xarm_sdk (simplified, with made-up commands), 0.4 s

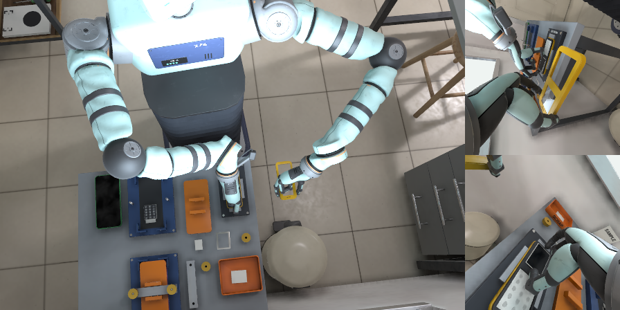R 450 57 23, 0 0 -100, 100 -7 0, 30, tips 14 10 92, 13 70 92, 5 37 55. L 473 216 73, 49 -4 -87, 7 100 0, 28, tips 13 -12 104, 13 -68 105, 5 -38 52. Camera 621 18 1179, -25 5 -97, 18 98 0
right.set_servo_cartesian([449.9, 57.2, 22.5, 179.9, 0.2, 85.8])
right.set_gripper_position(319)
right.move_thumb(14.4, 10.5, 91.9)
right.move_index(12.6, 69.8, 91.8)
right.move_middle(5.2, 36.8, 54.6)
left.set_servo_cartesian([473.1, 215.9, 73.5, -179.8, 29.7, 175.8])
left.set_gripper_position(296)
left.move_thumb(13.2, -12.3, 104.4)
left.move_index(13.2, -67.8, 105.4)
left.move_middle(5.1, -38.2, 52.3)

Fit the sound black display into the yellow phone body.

right.set_servo_cartesian([447.3, 57.4, 19.3, 179.8, 0.2, 85.8])
right.set_gripper_position(256)
right.move_thumb(12.8, 13.4, 90.4)
right.move_index(12.8, 64.1, 90.8)
right.move_middle(5.2, 36.1, 57.7)
left.set_servo_cartesian([473.4, 216.0, 73.4, -179.8, 29.7, 175.8])
left.set_gripper_position(144)
left.move_thumb(14.3, -34.3, 99.4)
left.move_index(15.1, -45.4, 101.1)
left.move_middle(5.1, -38.0, 51.7)
